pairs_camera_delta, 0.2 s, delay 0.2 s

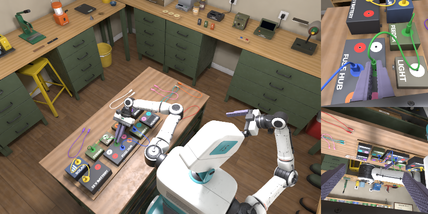R 339 91 1152, -72 13 68, -42 70 -58, 128. L -279 212 1422, -34 93 14, -89 -36 28, 10. Base. Camera 1325, 1 -63 -77

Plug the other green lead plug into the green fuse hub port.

R: position x=+0 y=+0 z=+0 | L: position x=+0 y=+9 z=+12 rotation rx=+0.1 ry=+0.0 rz=+0.0 grip=-10 | base forward=+0 left=+0 turn_left=+0.0
